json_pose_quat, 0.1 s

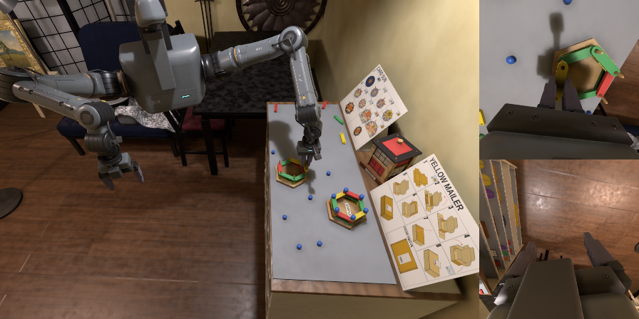R 463 -223 278, 0 0 -100, 0 -100 0, 94. L 442 524 92, 1 0 -100, -29 -96 0, 17. Base. Camera 1121 44 1011, -65 16 -75, 28 96 -4
{"right": {"position": [0.463, -0.223, 0.278], "rotation": [0.000, 1.000, 0.000, 0.000], "gripper": 0.094}, "left": {"position": [0.442, 0.524, 0.092], "rotation": [0.001, 0.989, -0.147, 0.004], "gripper": 0.017}, "base": [0.000, 0.000, 0.000]}

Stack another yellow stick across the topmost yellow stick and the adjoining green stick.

{"left": {"position": [0.442, 0.523, 0.076], "rotation": [-0.001, 0.989, -0.147, 0.004], "gripper": 0.000}}
